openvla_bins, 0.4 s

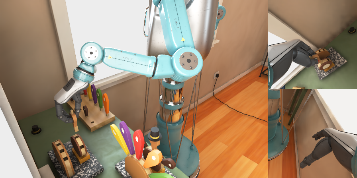R 311 -76 1398, 2 86 50, -100 -1 5, 96, tips 15 -12 123, 21 106 124, 4 106 125. L -205 91 628, 5 86 51, 79 -34 51, 7, tips 16 -34 124, 22 -56 126, 4 -57 125. Base. Camera 1336, -2 -86 -50

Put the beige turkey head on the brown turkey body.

128 128 128 128 128 128 255 128 128 128 128 128 128 128 128 128 127 137 123 127 118 121 0 128 128 128 128 128 128 128 128 128 128 128 128
